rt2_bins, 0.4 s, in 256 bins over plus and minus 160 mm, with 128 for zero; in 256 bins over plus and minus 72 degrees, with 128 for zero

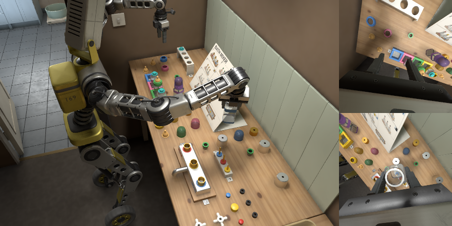R 527 -440 297, 19 29 -94, 84 -55 0, 49. L 512 255 268, 0 0 -100, 3 -100 0, 60. Base. Camera -34 -1116 1076, 28 66 -69, 91 -41 -3

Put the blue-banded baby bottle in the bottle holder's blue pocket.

0 115 211 140 128 128 133 155 160 171 109 128 128 169 115 128 128 128
